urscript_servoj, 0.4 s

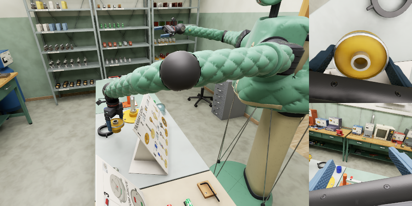R joints 17 86 -7 124 -84 14 -26, 722 -414 1330, 81 58 -7, 56 -74 37, 110. L joints 97 43 -119 88 -84 66 28, 859 306 909, 0 0 -100, -26 -97 0, 98. Torso joints 738. Base. Camera 478 1086 1474, 17 -87 -46, -98 -18 -2
servoj([0.2992, 1.4992, -0.1226, 2.1577, -1.4600, 0.2519, -0.4571]) # right
rq_move(0) # right
servoj([1.6982, 0.7505, -2.0818, 1.5383, -1.4639, 1.1464, 0.4801]) # left
rq_move(28) # left
set_torso([0.738])
set_base([0.000, 0.000, 0.0000])

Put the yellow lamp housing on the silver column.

servoj([0.2994, 1.5013, -0.1225, 2.1594, -1.4617, 0.2505, -0.4539]) # right
servoj([1.7594, 0.6485, -2.0731, 1.5777, -1.4195, 1.1837, 1.1995]) # left
rq_move(42) # left
